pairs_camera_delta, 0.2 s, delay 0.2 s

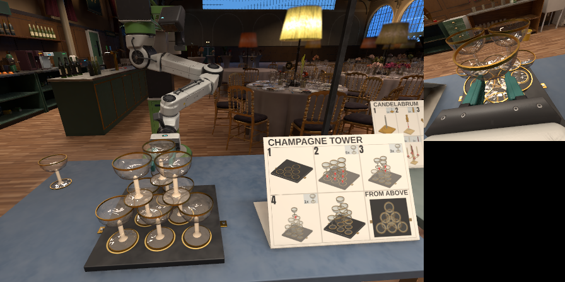R -150 74 633, 5 68 -73, -100 3 -4, 44. Base. Camera 487, -1 -92 -38

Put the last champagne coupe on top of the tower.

position x=-13 y=-48 z=+59 rotation rx=+0.0 ry=+1.3 rz=+0.5 grip=+2
